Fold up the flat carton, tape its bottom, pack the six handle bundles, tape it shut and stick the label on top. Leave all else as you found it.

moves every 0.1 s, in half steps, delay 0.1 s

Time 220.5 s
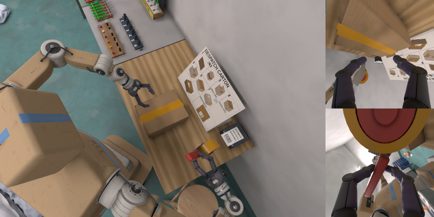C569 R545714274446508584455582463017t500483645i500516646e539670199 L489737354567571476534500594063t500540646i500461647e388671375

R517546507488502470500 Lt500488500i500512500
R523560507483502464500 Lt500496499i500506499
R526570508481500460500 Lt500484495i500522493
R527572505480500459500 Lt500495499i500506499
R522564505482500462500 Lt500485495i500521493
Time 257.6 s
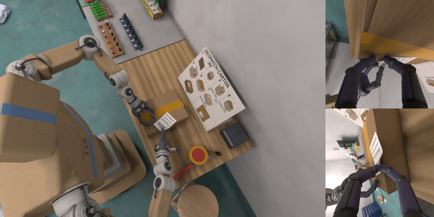C569 R507753312502548588499588452000t500495645i500506646e493706197 L490755326553572456564500577016t500516646i500483647e417685395

R499472503
R499470503 Li500501500
R500468504i500466477
R499466507t500519488i500464475
R499464507 Lt500503501
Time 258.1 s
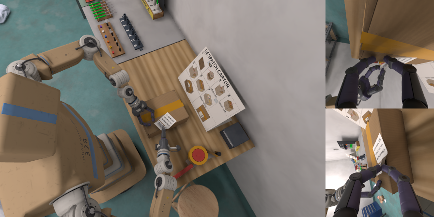C569 R508750313502549587499587451000t500497644i500510648e494705198 L490755326553573456564500577016t500517646i500483647e417685395

R497462508 L496514502
R497464508
R496470506506500499500
R495470503 Lt500504501
Rt500508495i500457473
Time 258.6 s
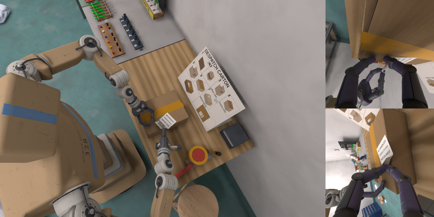C569 R508747313502549587499587451000t500506639i500516650e495704198 L490755326553573456564500577016t500516646i500483646e417685395

Ri500456472
Rt500509494i500456471
Rt500512492i500459471 Li500501501
R500492500500500500500t500513491 L499498503500500500500t500504502
Rt500514491i500459470
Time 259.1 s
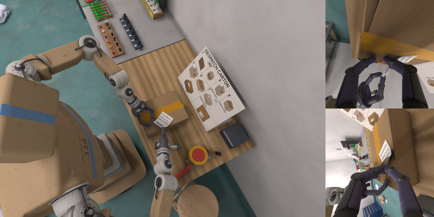C569 R507744314502547588499588453000t500504640i500510648e496703197 L490755326553572456564500577016t500517646i500484646e417685395

Rt500515490i500458469
Ri500458468
Rt500516489i500457467
Ri500456465
R496502502t500517488i500455464 L496494502501500502500t500503500i500498499
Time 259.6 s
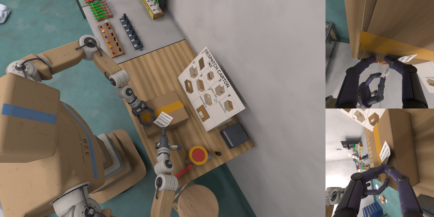C569 R508743314502547588499588453000t500504640i500510648e496703197 L490755326553572456564500577018t500519647i500484647e417685395

R497500504500502500500t500518487i500455463 L495478507
R495498504500506500500i500454462 L496462511t500501500
R494496505500508500500t500519486i500453461 L498458514t500498499
R494496505500512500500 L506466513
R495496507500516500500 L517480512
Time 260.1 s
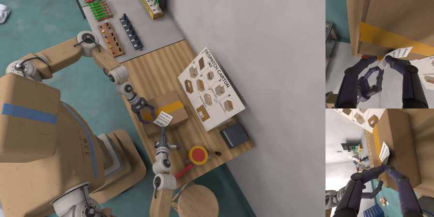C569 R508744315506547588497588453000t500504640i500510648e495704197 L490748328552573456564500577021t500520646i500482646e416681397

R493496508500520500500 L528488513t500499500
R492500511500522500500 L533492513
R493502512499524498500 L533492513
R493500512499524498500 L531494514
R492498511502522499500 L531492514
